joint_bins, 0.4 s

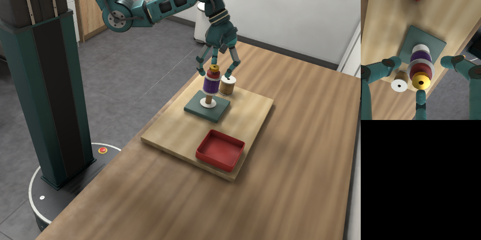R joints -32 19 100 -18 -83 -154, 480 210 997, 0 0 -100, -100 -5 0, 73, tips 0 -44 152, 39 22 153, -39 23 153. Torso joints 811. Base. Camera 845 -594 1520, -38 65 -65, 82 57 9

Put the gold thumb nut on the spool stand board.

114 134 118 96 111 177 86 128 138 128 119 123 127 137 123 128 128 128 128 128
